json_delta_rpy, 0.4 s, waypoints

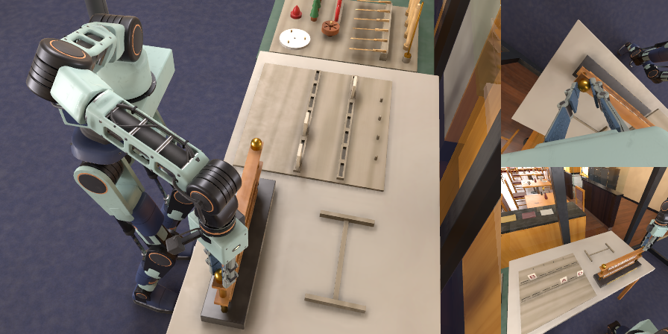R 402 -460 205, 0 0 -100, -82 57 0, 27. Base. Camera 565 -934 1145, -14 62 -77, 98 22 0

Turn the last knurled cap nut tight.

{"arm": {"position": {"x": -0.2, "y": -1.9, "z": -0.1}, "rotation": {"roll": -0.3, "pitch": 0.3, "yaw": -51.2}, "grip": 0.00}}
